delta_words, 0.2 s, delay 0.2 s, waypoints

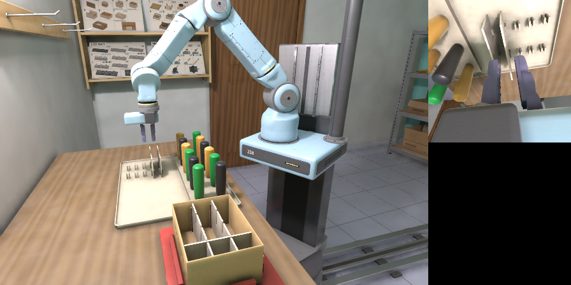R -215 279 850, 0 100 0, -96 0 -28, 18. Camera 427, -1 33 94, 100 2 0

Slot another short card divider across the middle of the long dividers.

R left 3 down 5 away 7 tipaway 0
